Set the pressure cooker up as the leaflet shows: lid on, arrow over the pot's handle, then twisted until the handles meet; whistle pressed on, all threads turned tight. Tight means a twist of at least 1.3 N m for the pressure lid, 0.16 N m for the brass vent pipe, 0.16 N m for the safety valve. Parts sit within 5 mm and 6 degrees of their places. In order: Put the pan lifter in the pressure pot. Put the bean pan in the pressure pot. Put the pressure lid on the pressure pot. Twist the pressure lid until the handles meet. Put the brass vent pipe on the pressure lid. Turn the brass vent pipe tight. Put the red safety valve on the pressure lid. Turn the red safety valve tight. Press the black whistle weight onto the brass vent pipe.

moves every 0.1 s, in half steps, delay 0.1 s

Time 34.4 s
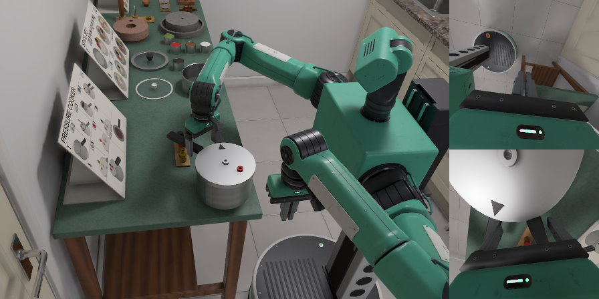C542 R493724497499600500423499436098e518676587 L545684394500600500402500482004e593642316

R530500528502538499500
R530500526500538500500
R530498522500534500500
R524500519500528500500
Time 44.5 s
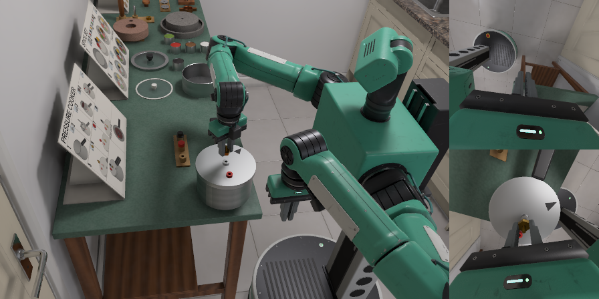C542 R511709475500600500578500563023e506673566 L545684394500600500402500482004e593642316

R501498502500498500500
R501498502
hold
R502510500
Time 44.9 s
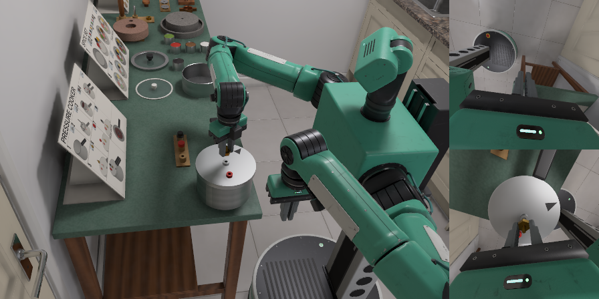C542 R511709475500600500577500564023e506673566 L545684394500600500402500482004e593642316

R502530499500498500500
R504536499500496500500
R504524499
R502512500
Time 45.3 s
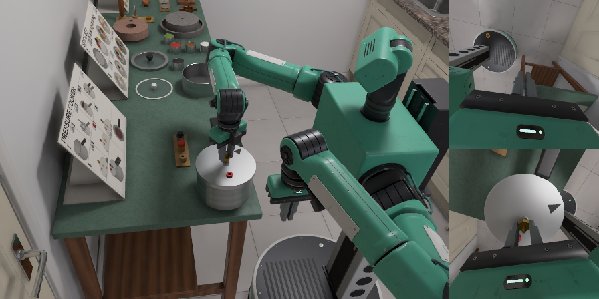C542 R511715475500600500576500565023e506676566 L545684394500600500402500482004e593642316

R501508502
R501506502
hold
hold
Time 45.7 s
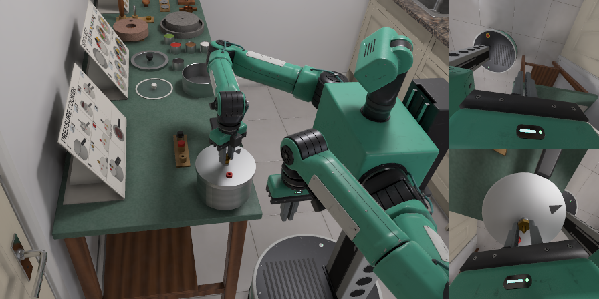C542 R511716475500600500576500565023e506677566 L545684394500600500402500482004e593642316

R501502502500546500500
R501502502500592500500e503484503
R501502502502612500500
R501502502502614500500
